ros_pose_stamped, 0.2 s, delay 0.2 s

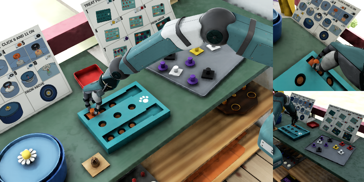R 646 460 873, -9 25 -96, 96 28 -2, 7, tips 15 32 125, 15 64 125, 6 44 69. Camera -222 764 1785, 63 -36 -68, -57 -82 -9
pose: {position: {x: 0.6459, y: 0.4603, z: 0.8734}, orientation: {x: -0.597, y: -0.791, z: -0.071, w: 0.113}}
gripper: {position: 0.0071}
thumb: {thumb_x: 0.0149, thumb_y: 0.0318, thumb_z: 0.1248}
index: {index_x: 0.0151, index_y: 0.0639, index_z: 0.1255}
middle: {middle_x: 0.0065, middle_y: 0.0440, middle_z: 0.0689}

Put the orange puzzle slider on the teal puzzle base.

pose: {position: {x: 0.6458, y: 0.4701, z: 0.8732}, orientation: {x: -0.596, y: -0.790, z: -0.075, w: 0.118}}
gripper: {position: 0.0076}
thumb: {thumb_x: 0.0153, thumb_y: 0.0307, thumb_z: 0.1248}
index: {index_x: 0.0153, index_y: 0.0648, index_z: 0.1254}
middle: {middle_x: 0.0065, middle_y: 0.0441, middle_z: 0.0693}
